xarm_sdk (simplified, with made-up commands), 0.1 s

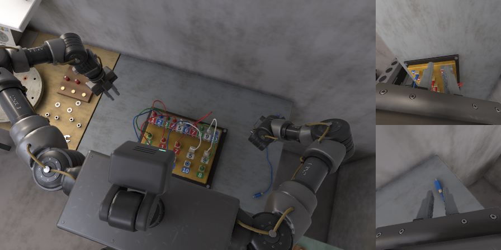R 555 -305 57, 68 -28 -68, -39 -92 0, 21. L 414 380 197, -13 -28 -95, 91 -42 0, 21. Base. Camera 83 -101 1238, 27 13 -95, 31 -95 -4
right.set_servo_cartesian([554.6, -305.0, 57.2, -179.7, -47.1, -23.1])
right.set_gripper_position(163)
left.set_servo_cartesian([414.1, 380.1, 197.0, 179.8, 18.0, 64.9])
left.set_gripper_position(163)
base.move(0.0, 0.0, 0.0)

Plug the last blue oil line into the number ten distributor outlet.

right.set_servo_cartesian([562.6, -308.3, 52.1, -179.7, -47.1, -23.2])
right.set_gripper_position(201)
left.set_servo_cartesian([414.0, 380.1, 196.9, 179.8, 18.0, 64.9])
